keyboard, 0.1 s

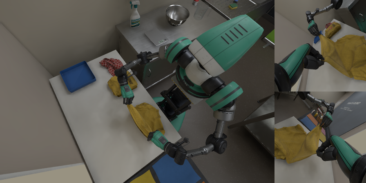R -12 891 345, -2 93 -36, 50 -30 -81, 0, tips 14 41 124, 21 49 125, 7 50 126, -12 47 121, -27 49 109. L 144 892 112, -33 93 13, 56 30 -77, 0, tips 14 -39 125, 22 -52 126, 2 -48 125, -13 -47 122, -28 -49 109. Base. Camera 1916, 5 90 43, 100 -5 0

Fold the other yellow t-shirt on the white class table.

B 2 0 0.0
